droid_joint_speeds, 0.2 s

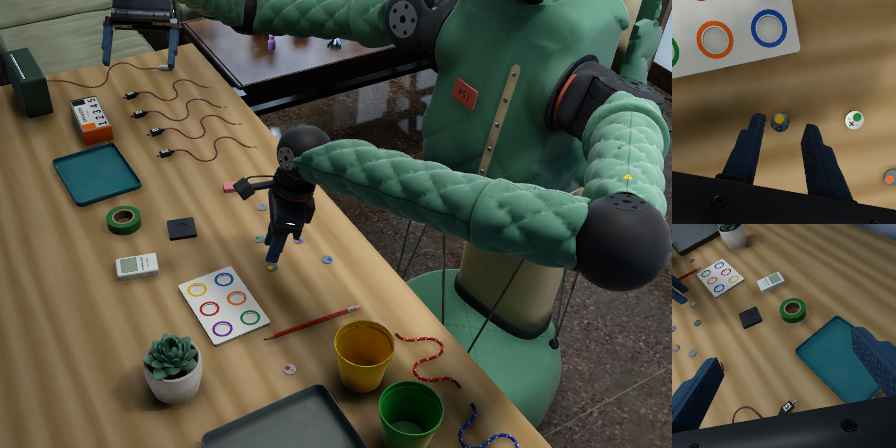R joints 15 70 14 121 -78 70 -16, 647 -452 217, 56 62 -55, 75 -67 1, 110. L joints 108 31 -105 118 -91 68 52, 668 -28 48, 21 -15 -97, -58 -81 0, 32. Torso joints 514. Camera 1284 744 977, -53 -53 -66, -74 67 5

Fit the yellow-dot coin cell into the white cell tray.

[0.00, 0.00, 0.00, 0.00, 0.00, 0.00, 0.00, 0.00, -0.11, -0.02, -0.06, -0.03, -0.14, -0.06, 0.02, 0.71, 0.000]
